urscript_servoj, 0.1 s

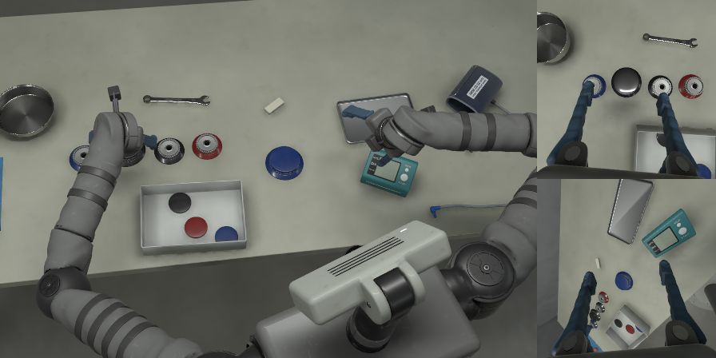R joints 88 70 -87 137 -150 100 -69, 476 -299 1003, 50 -7 -87, -84 -30 -46, 124. L joints 68 34 -66 79 -148 85 -8, 727 199 916, 46 -11 -88, -40 -91 -10, 124. Camera -192 330 2394, 41 -24 -88, -41 -91 5
servoj([1.5341, 1.2286, -1.5210, 2.3919, -2.6125, 1.7463, -1.2024]) # right
rq_move(1) # right
servoj([1.1826, 0.5863, -1.1547, 1.3863, -2.5888, 1.4888, -0.1417]) # left
rq_move(0) # left

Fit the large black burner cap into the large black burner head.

servoj([1.5351, 1.2269, -1.5222, 2.3921, -2.6148, 1.7500, -1.2022]) # right
rq_move(0) # right
servoj([1.0938, 0.7321, -1.1082, 1.7136, -2.7348, 1.4467, 0.0452]) # left
